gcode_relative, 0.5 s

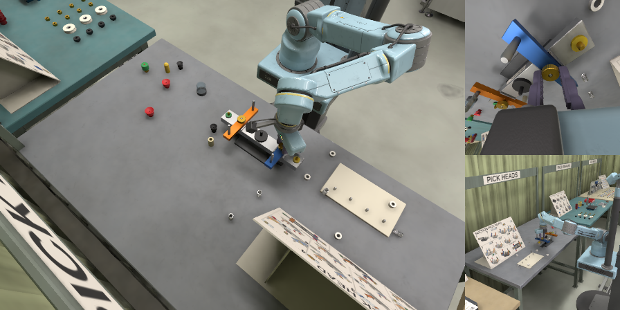R 515 210 90, 0 -1 -100, 52 85 -1, 24. Base. Camera 950 380 775, -40 -31 -86, -63 77 1

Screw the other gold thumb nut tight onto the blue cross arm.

G91 G1 X-1.9 Y0.2 Z-0.5 A0.1 B-0.1 C-4.9 S0.0
